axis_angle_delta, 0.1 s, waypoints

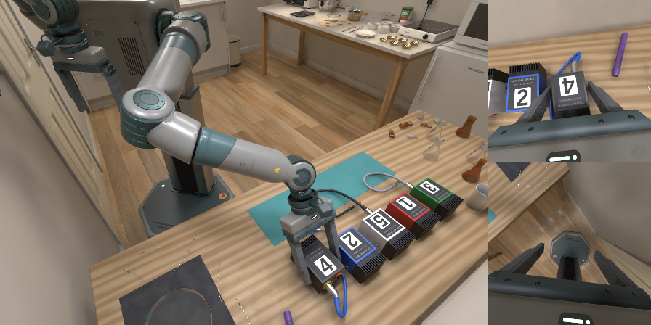R 357 62 307, 0 0 -100, 0 -100 0, 128. L 550 715 39, 35 36 -87, 72 -69 0, 92. Camera 889 624 672, -72 -20 -67, -24 97 -4

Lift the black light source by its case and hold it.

right position: 0.0 0.0 0.0; rotation: 0.69 -0.73 -0.05 0.1
left position: 0.1 0.0 -0.6; rotation: 0.51 -0.69 -0.51 0.3
